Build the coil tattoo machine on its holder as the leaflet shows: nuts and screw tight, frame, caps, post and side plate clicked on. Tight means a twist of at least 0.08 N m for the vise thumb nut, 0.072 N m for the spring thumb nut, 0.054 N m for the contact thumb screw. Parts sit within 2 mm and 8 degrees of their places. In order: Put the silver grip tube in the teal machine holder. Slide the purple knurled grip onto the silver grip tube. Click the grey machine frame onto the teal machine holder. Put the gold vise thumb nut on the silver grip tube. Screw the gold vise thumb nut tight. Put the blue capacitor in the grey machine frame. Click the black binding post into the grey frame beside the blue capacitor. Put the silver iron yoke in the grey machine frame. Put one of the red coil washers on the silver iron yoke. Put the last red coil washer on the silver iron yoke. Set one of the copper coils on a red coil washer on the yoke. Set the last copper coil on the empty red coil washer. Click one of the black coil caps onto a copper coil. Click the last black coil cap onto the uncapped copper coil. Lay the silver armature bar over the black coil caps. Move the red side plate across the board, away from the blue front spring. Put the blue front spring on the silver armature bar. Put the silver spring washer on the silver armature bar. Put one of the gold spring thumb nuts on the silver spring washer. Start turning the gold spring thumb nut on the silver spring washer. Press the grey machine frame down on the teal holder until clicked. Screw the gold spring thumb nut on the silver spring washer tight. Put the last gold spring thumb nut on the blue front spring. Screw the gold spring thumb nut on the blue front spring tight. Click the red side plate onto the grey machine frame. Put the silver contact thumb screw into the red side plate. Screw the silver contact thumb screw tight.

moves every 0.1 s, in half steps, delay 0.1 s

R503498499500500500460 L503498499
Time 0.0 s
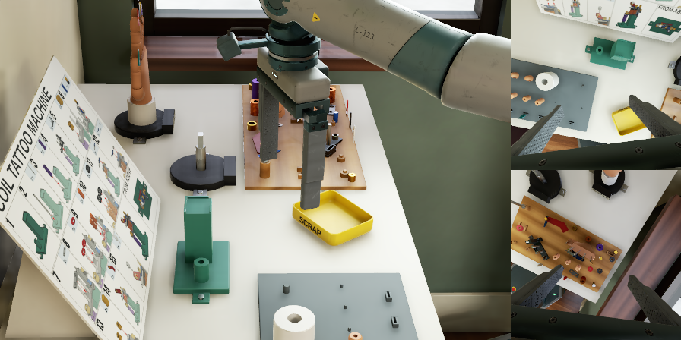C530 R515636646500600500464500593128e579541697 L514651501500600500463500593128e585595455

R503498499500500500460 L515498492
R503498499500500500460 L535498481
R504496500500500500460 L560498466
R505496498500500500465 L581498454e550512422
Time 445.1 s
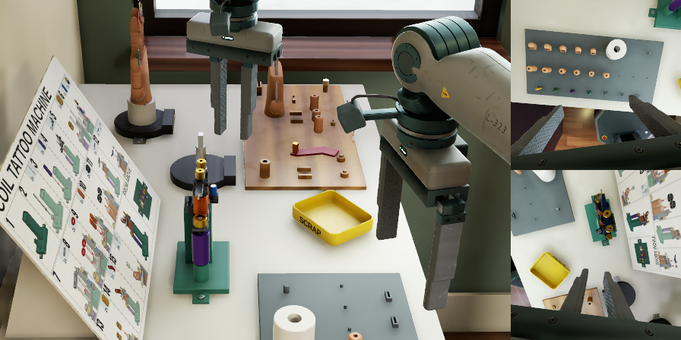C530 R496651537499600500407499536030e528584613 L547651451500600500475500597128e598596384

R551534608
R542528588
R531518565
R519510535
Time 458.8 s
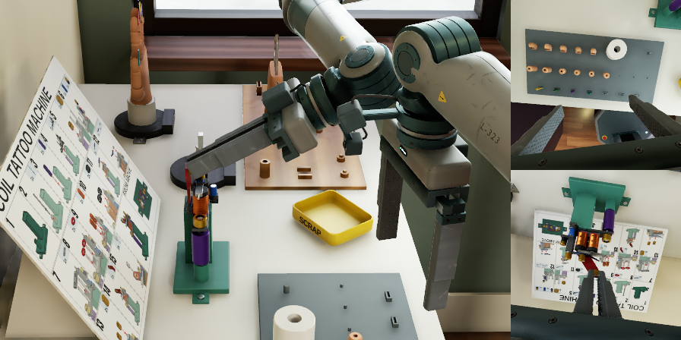C530 R481645500413550499501500400008e525605584 L547651451500600500475500597128e595604385

R502506501
R501506503
hold
R501498503
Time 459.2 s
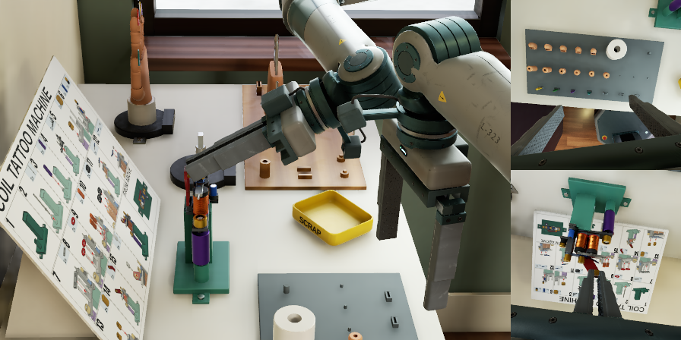C530 R480646500413549499501500400008e525606584 L547650451500600500475500597128e595604385

hold
hold
hold
hold
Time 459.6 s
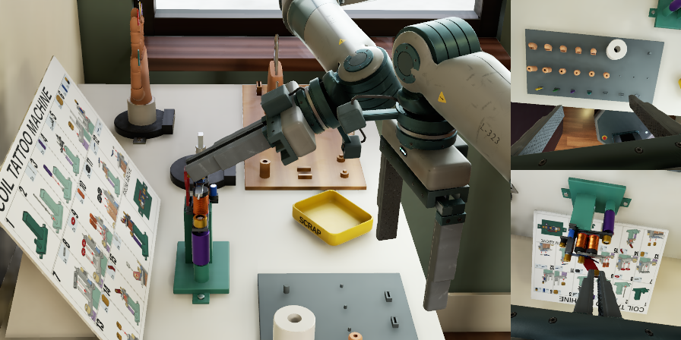C530 R480646500413550499501500400008e525606584 L547651451500600500475500597128e595604385

hold
R504494502
R504490502
R502488501
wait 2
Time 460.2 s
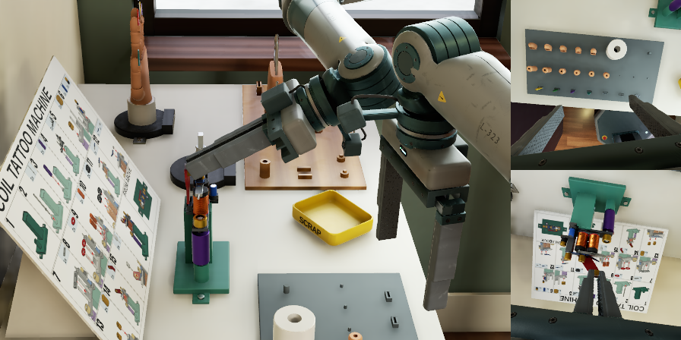C530 R480645500413550499501500400008e525605584 L547651451500600500475500597128e595604385

hold
R503498504500498500500
R505498503
R507500503498498499500
R506502501498498499500
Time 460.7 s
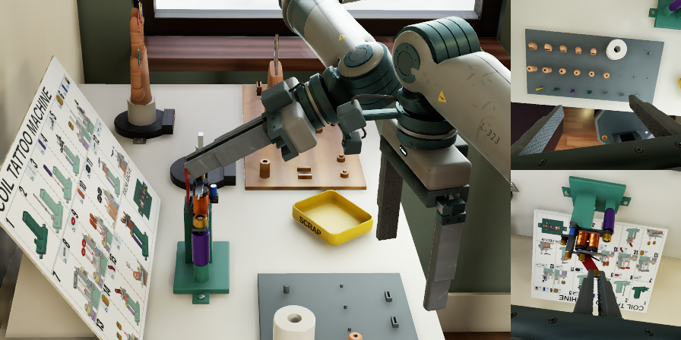C530 R480645500413550499502500400008e525605584 L547651451500600500475500597128e595604385

R505504503498498499500
R504506502
R503506504
R501506503
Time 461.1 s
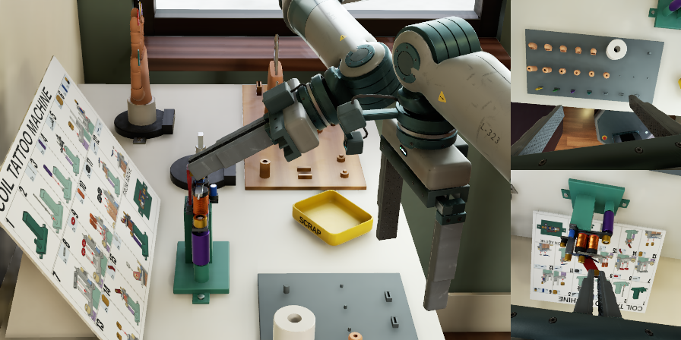C530 R481646500414550497503499400008e525606585 L547651451500600500475500597128e595604385

R501506503
R501498503
R501498503
hold
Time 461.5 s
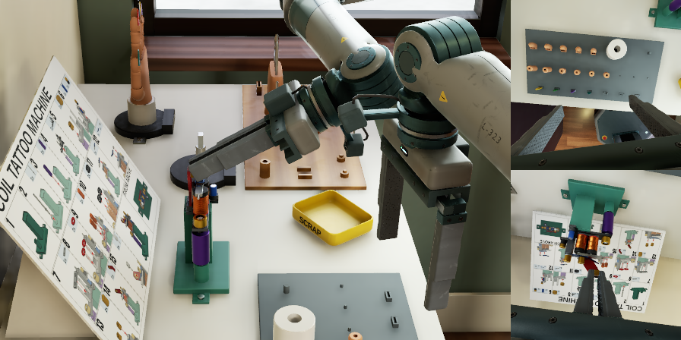C530 R481646500413550497503499400008e525606585 L547651451500600500475500597128e595604385

hold
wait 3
R501494503
R501488503
hold
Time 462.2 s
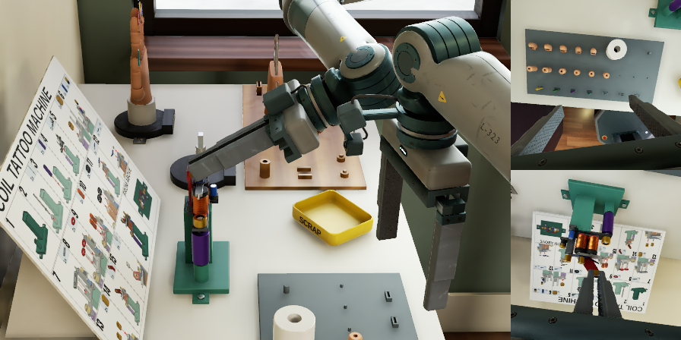C530 R481646500414550497503499400008e525606585 L547651451500600500475500597128e595604385

hold
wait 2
R502498501
R500498500500502500500
R501500498502502501500
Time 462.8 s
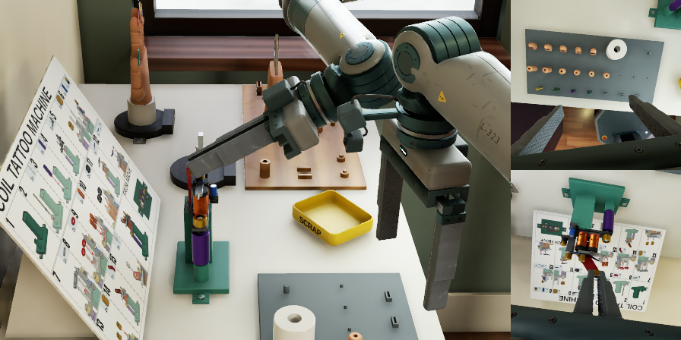C530 R481645500414550497503499400008e525605585 L547651451500600500475500597128e595604385

R501504498
R502506501
R501506503
R501506503
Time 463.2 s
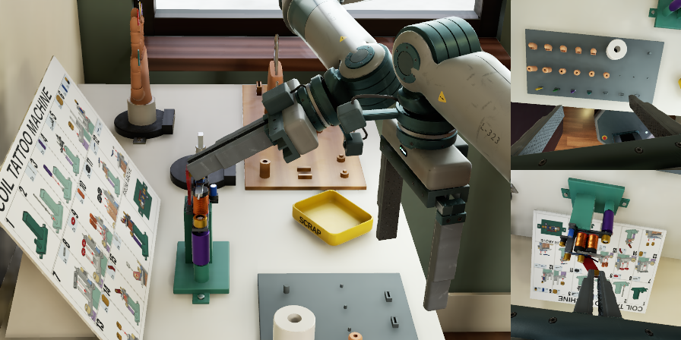C530 R481646499414550498502500400008e525606584 L547651451500600500475500597128e595604385

R502506501
hold
R501498503
R501498503
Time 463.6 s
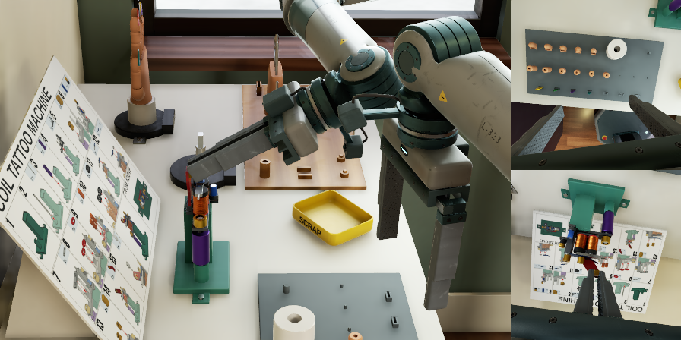C530 R481646499413550498502500400008e525606584 L547650451500600500475500597128e595604385

hold
hold
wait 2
R502492501
R502488501
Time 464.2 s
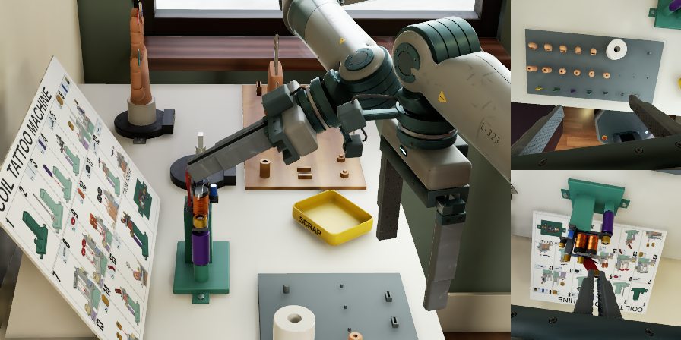C530 R481646499413550498502500400008e525606584 L547651451500600500475500597128e595604385

R502488501
hold
hold
hold
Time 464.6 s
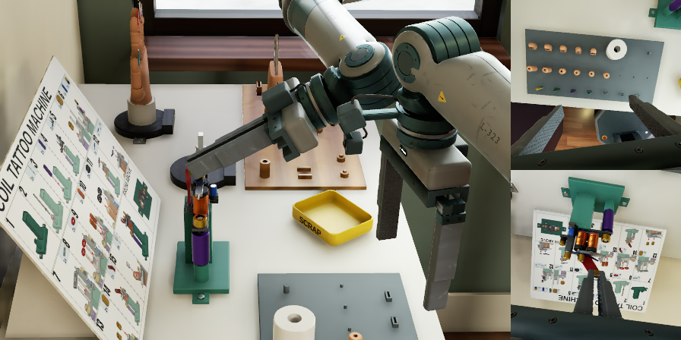C530 R481645499414550498502500400008e525605584 L547651451500600500475500597128e595604385

R502498505
R501498507
R502502510
R502504505
R503506504
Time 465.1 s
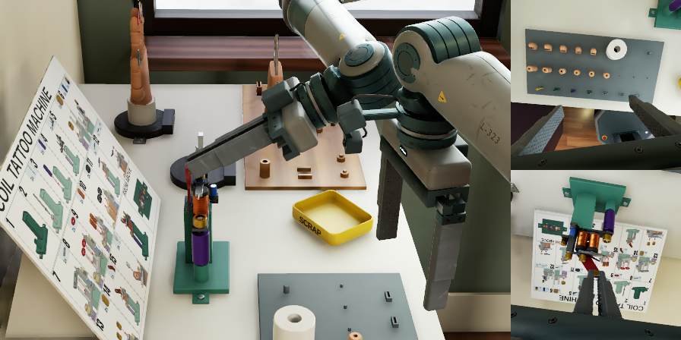C530 R481645500414550498502500400008e525605585 L547651451500600500475500597128e595604385

R501504503
R501504503
R501504503
hold
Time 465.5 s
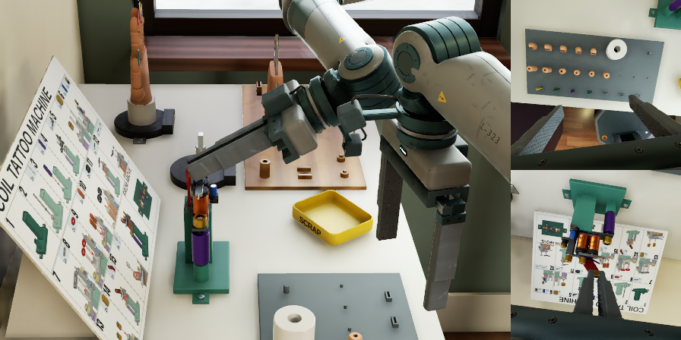C530 R481646500413550498502500400008e525606585 L547651451500600500475500597128e595604385

hold
R501500503
R501494503
R501490503
R501486503498500499500
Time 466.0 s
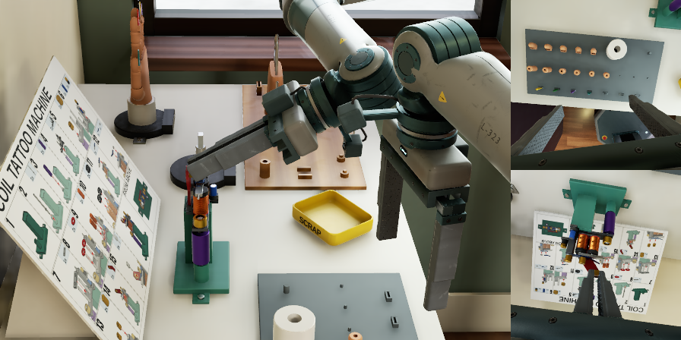C530 R481646500413550498502500400008e525606585 L547651451500600500475500597128e595604385

R504488502
hold
hold
hold
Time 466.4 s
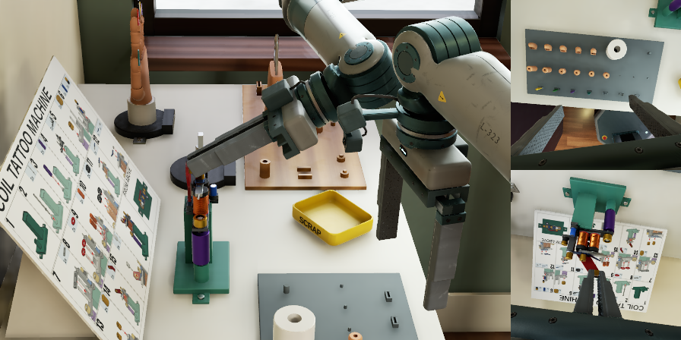C530 R481645500414550498502500400008e525605585 L547651451500600500475500597128e595604385

hold
R501500498
R500500496
R500504496
R498506499
R500506500
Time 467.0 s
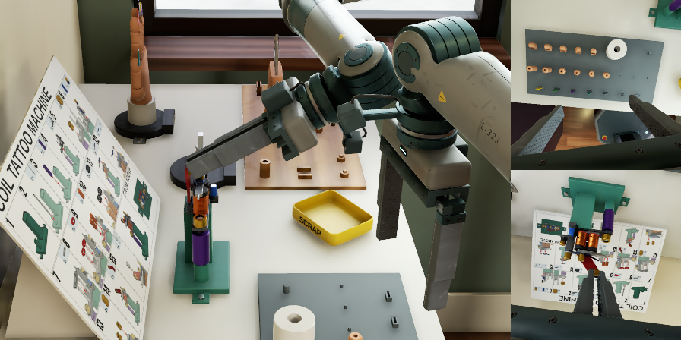C530 R481645499414550498502500400008e525605584 L547651451500600500475500597128e595604385

R501504503
R504504502
R503504504
hold
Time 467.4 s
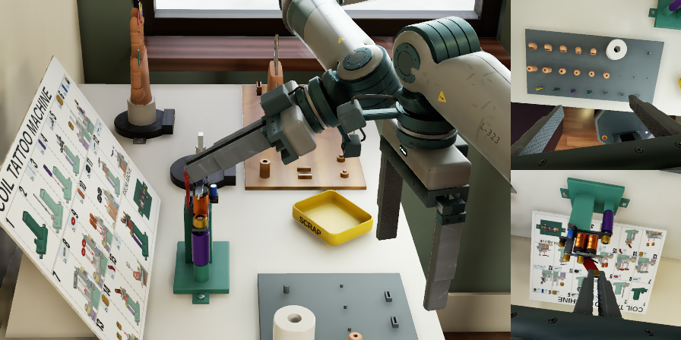C530 R480646499414550498502500400008e525606584 L547651451500600500475500597128e595604385

R501498503
hold
hold
hold
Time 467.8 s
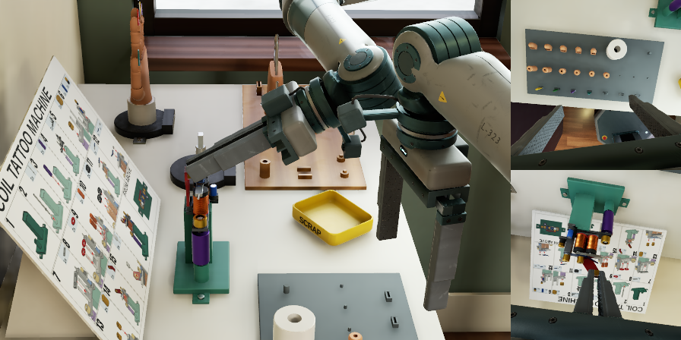C530 R480646499413550498502500400008e525606584 L547651451500600500475500597128e595604385

hold
hold
R502494501
R502488501
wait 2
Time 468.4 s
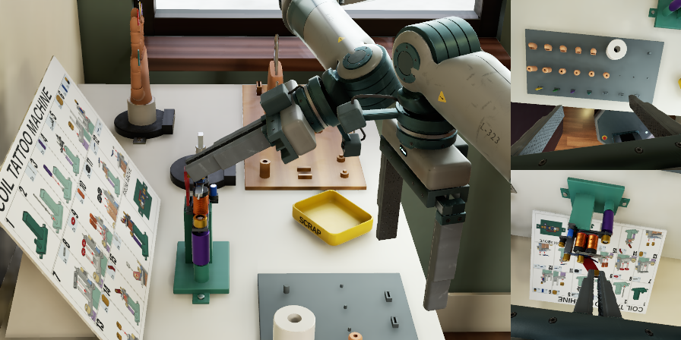C530 R480646499414550498502500400008e525606584 L547651451500600500475500597128e595604385

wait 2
R504498502
R505498503500498500500
R507500503
R507504503498498499500
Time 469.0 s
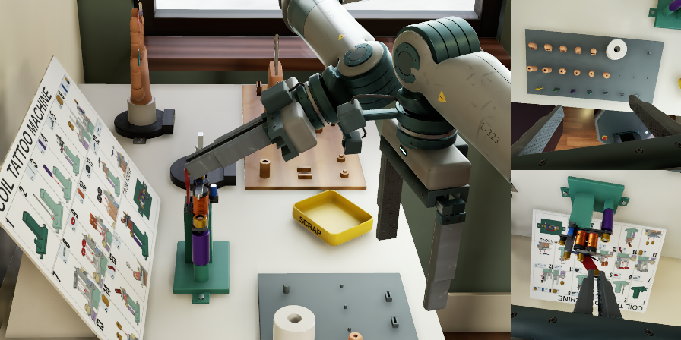C530 R481645499414550498502500400008e525605584 L547651451500600500475500597128e595604385

R505506503
R504506502
R501504503
R501504503
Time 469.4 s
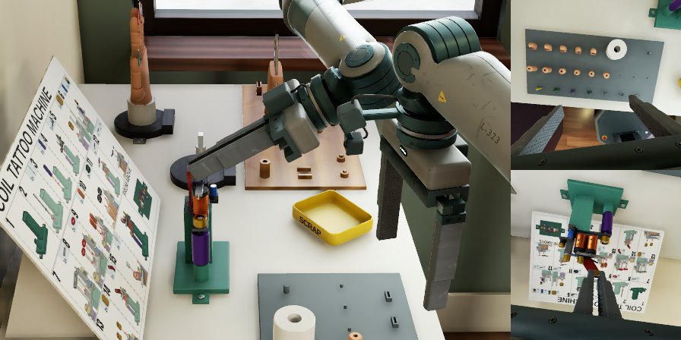C530 R481646499414551497503499400008e525606585 L547651451500600500475500597128e595604385

R501506503
R501498503
hold
hold
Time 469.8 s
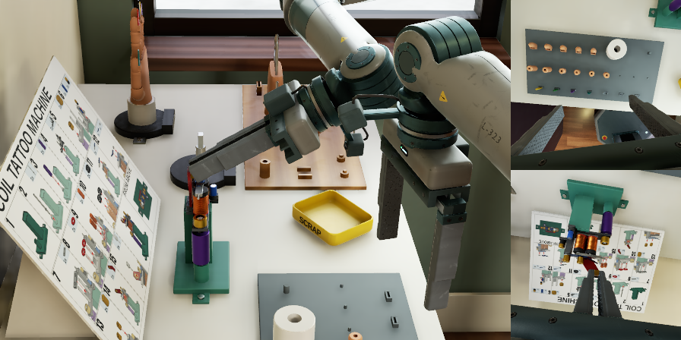C530 R481646499414550497503499400008e525606585 L547650451500600500475500597128e595604385

hold
hold
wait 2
R501494503
R501490503
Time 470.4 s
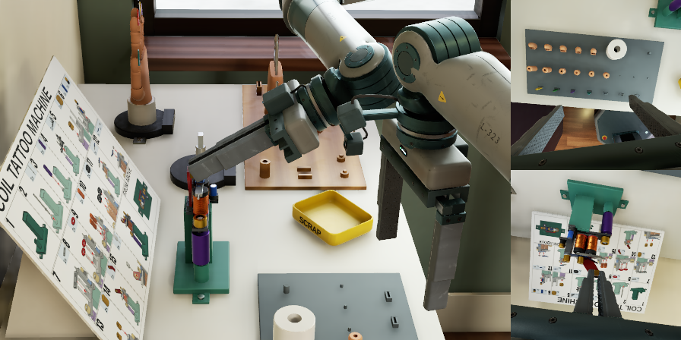C530 R481646499414551497503499400008e525606585 L547651451500600500475500597128e595604385

R502488501
hold
hold
hold
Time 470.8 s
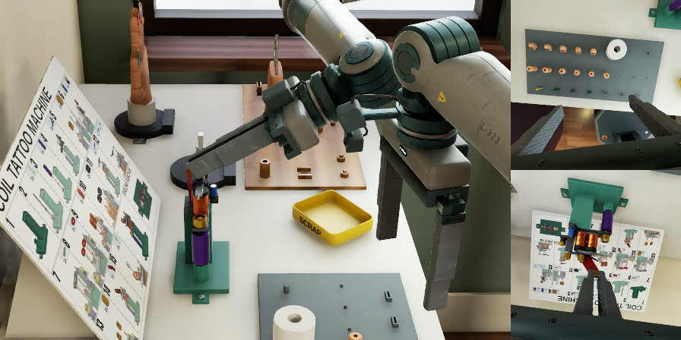C530 R481645499414551497503499400008e525605585 L547651451500600500475500597128e595604385

R501498503
R499498506502502501500
R497500507
R497502507
R497506505
R500506504
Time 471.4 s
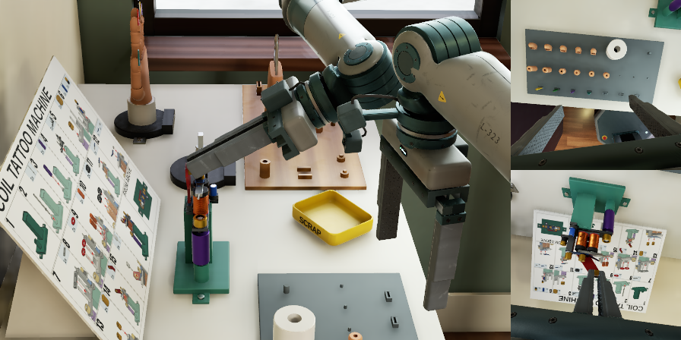C530 R481645500414551498502500400008e525605585 L547651451500600500475500597128e595604385

R503506504
R504504502
R502506501
hold
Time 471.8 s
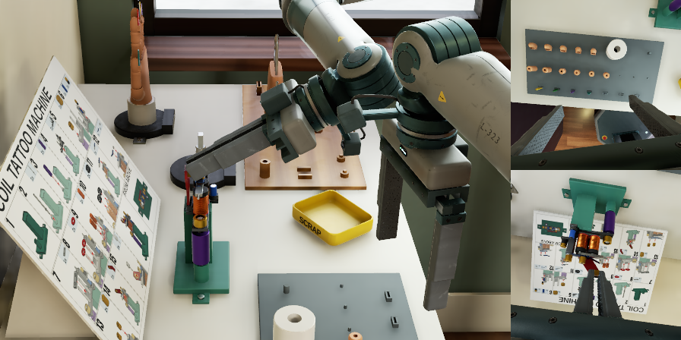C530 R480646500414550498502500400008e525606585 L547651451500600500475500597128e595604385

R501498503
hold
hold
hold
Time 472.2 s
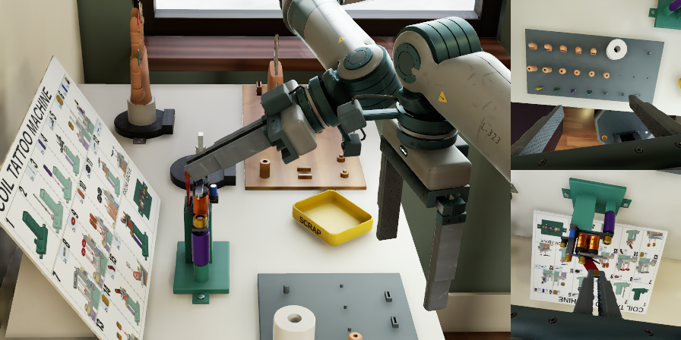C530 R480646500414550498502500400008e525606585 L547651451500600500475500597128e595604385

hold
hold
R502492501
R502488501
R502488501
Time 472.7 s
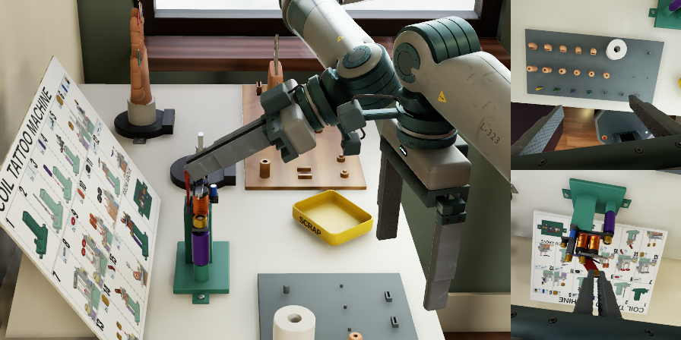C530 R480646500414551498502500400008e525606585 L547651451500600500475500597128e595604385

hold
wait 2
R504498502
R508498502
R508502502498498499500
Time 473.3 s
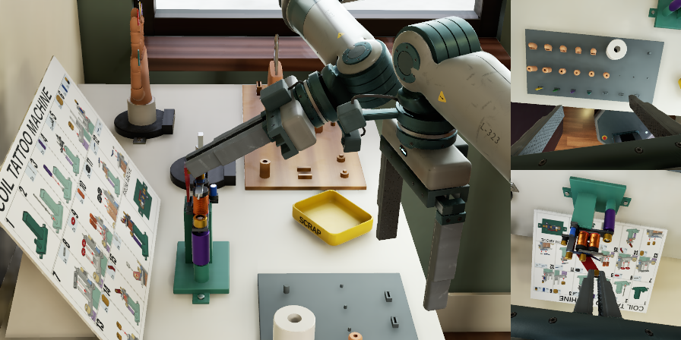C530 R480645500414551498502500400008e525605585 L547651451500600500475500597128e595604385

R505504503
R503506504
R503506504
R504506502
